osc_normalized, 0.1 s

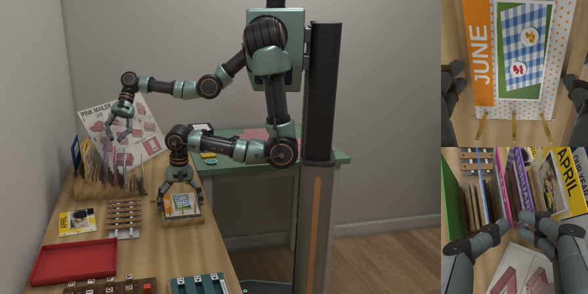R 641 -5 188, 8 62 -78, 95 20 26, 10, tips 0 -14 146, 12 13 147, -12 13 147. L 335 218 44, 3 -9 -100, -94 -34 0, 119, tips 0 69 146, 12 -67 147, -12 -67 147. Base. Camera 5 1406 668, 15 -93 -33, -99 -16 -1

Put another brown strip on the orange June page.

[0.002, 0.009, -0.026, -0.012, 0.017, 0.000, 0.84, 0.000, 0.000, 0.000, 0.000, 0.000, 0.000, 0.000, 0.000, 0.000, 0.012, 0.007, 0.076, 0.000, 0.001, 0.014, -0.88, 0.000, 0.000, 0.000, 0.000, 0.000, 0.000, 0.000, 0.000, 0.000, 0.000, 0.000, 0.000]
